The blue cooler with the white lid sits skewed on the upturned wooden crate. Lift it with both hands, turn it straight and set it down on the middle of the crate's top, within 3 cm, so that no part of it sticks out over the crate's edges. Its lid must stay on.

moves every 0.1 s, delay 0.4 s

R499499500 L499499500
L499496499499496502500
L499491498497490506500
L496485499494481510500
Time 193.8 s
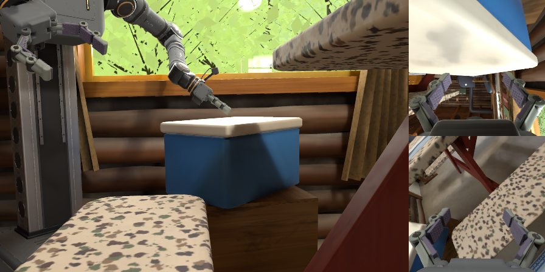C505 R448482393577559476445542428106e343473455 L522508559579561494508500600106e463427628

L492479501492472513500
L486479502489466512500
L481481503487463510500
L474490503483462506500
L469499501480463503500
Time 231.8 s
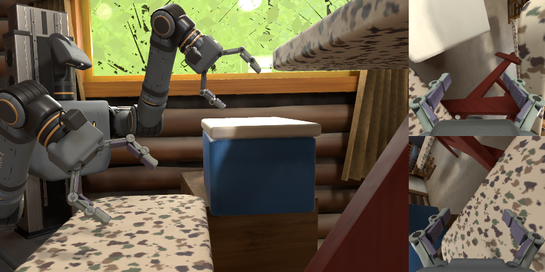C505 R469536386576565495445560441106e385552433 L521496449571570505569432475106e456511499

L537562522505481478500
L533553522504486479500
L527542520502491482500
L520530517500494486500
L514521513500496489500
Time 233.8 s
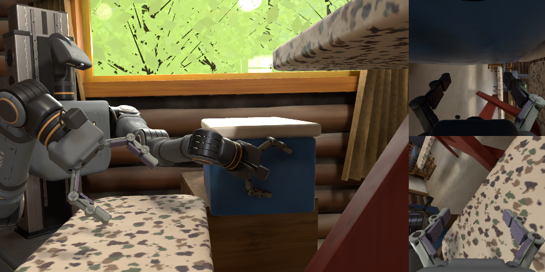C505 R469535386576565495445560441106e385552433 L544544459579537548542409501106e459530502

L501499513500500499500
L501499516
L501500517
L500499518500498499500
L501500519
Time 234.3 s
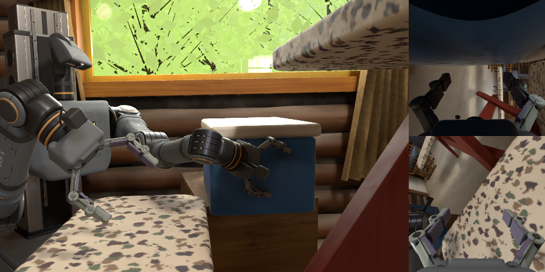C505 R469535386576565495445560441106e385552433 L544544460579537548542409501106e459532503

L501499523501496500500
L502499527501496500500
R500499501 L502499531502495500500
L502499533502494500500
L502499535502494500500
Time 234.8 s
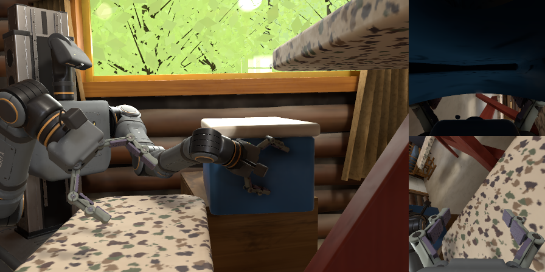C505 R469535386576565495445560441106e385552433 L545544467579537549541409502106e457542505

L502499536501494499500
L502499536501494499500
L502499535501494500500
L501499535501494500500
L500499535501494500500
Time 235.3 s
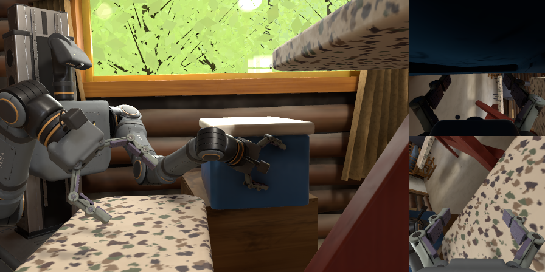C505 R469535386576565495445560441106e385552433 L546544480575536555541409503106e457550509

L500499535501494500500
L500499534501494500500
L500499530501494500500
L499499525
L499499519500496499500
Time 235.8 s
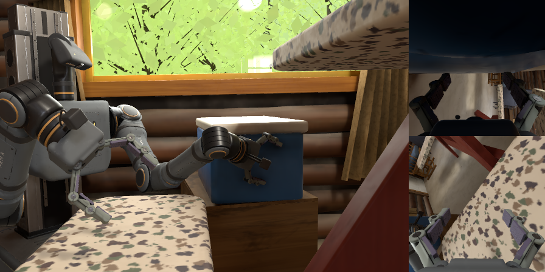C505 R469535386576565495445560441106e385552433 L546544493571535561541409505106e457557514

L499499514
L500499509
L500499505500499500500
hold
hold
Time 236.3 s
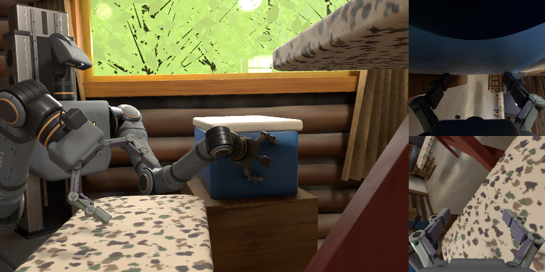C505 R469535386576565495445560441106e385552433 L546544505567534566541409506106e458562519

L501499492
L502498481498500501500
L502496464495502502500
L500493451493503503500
L496488444491504504500
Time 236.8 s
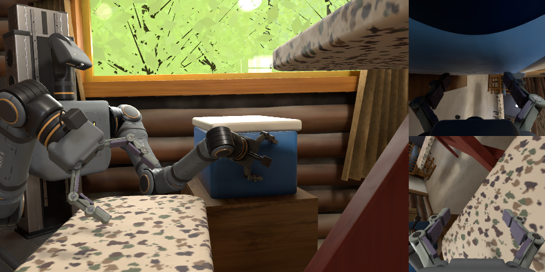C505 R469535386576565495445560441106e385552433 L546544507566534567540409506106e459563520

L492485443490505505500
L489485452491505504500
L490487463492505504500
L493491478
L496495490
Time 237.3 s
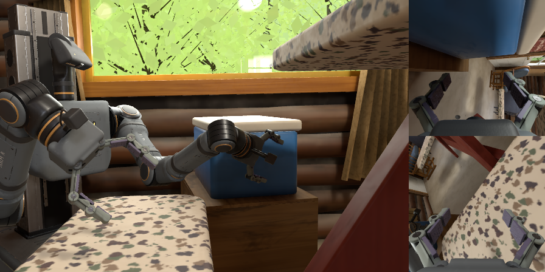C505 R469535386576565495445560441106e385552433 L546542489566541563544411513106e461552513

hold
hold
hold
hold
hold
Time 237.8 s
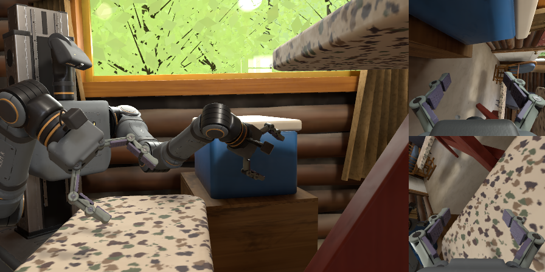C505 R469535386576565495445560441106e385552433 L543538477567549556548414517106e461540506

L500499500
hold
L500499500
hold
hold
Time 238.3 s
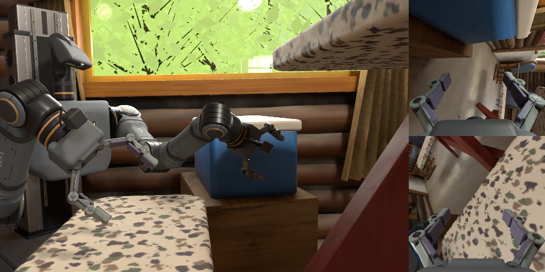C505 R469535386576565495445560441106e385552433 L543538477567549556548414517106e461540506

hold
hold
hold
hold
hold
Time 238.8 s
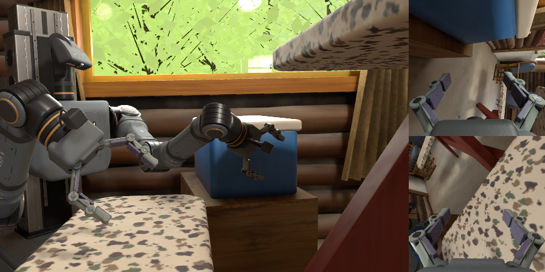C505 R469535386576565495445560441106e385552433 L543538477567549556548414517106e461540506

hold
hold
hold
hold
hold
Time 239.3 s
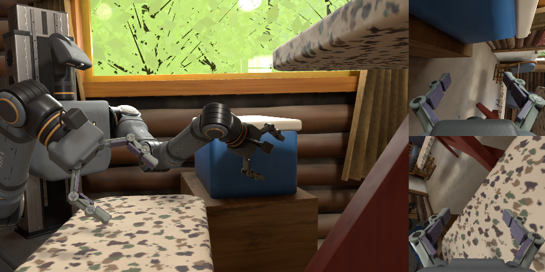C505 R469535386576565495445560441106e385552433 L543538477567549556548414517106e461540506

hold
hold
hold
hold
hold
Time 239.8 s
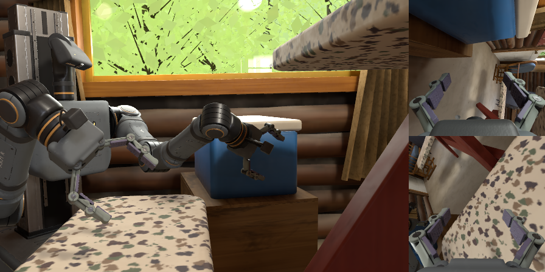C505 R469535386576565495445560441106e385552433 L543538477567549556548414517106e461540506

done
